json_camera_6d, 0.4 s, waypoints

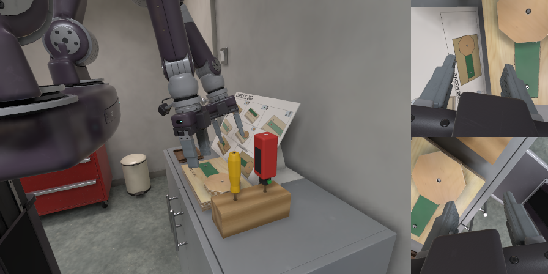R -16 50 532, 20 94 28, -43 34 -84, 60. L 85 -4 677, 34 93 17, -94 33 9, 60. Base. Camera 1183, -7 -95 -32
{"right": {"position": [-0.016, 0.050, 0.532], "rotation": [0.881, -0.050, -0.470, -0.426, 0.344, -0.837], "gripper": 0.060}, "left": {"position": [0.085, -0.004, 0.677], "rotation": [-0.030, 0.192, -0.981, -0.941, 0.325, 0.092], "gripper": 0.060}, "base": [0.000, 0.000, 0.000]}

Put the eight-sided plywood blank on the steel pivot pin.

{"done": true}
